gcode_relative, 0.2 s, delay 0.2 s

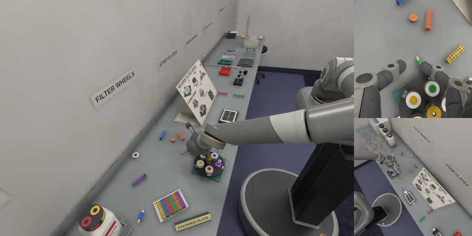R 606 212 91, 46 -40 -80, -62 -79 4, 26, tips 0 -25 176, 30 121 160, 0 24 178, -30 117 164. Camera 431 757 744, 30 -72 -62, -95 -31 -9

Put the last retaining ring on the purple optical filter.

G91 G1 X46.4 Y9.0 Z-1.6 A-1.9 B-2.0 C4.3 S44.9
